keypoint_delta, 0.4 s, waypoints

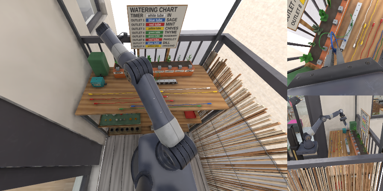R -126 413 648, 38 87 31, 63 0 -78, 11. Base. Camera 697, 0 81 58, 100 0 0

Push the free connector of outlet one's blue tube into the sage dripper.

R550545553516472534507472556 B500500500
